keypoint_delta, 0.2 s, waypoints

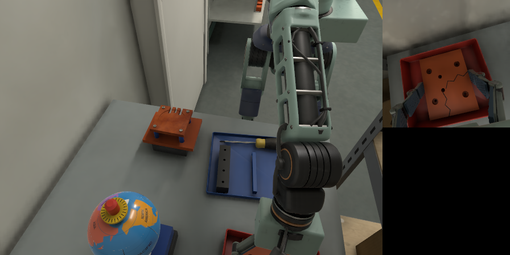R 131 570 99, -9 93 -36, -97 0 24, 112. Base. Camera 589, -2 75 66, 100 3 0

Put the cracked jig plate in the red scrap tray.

R500500499512500497488500507 B500500500
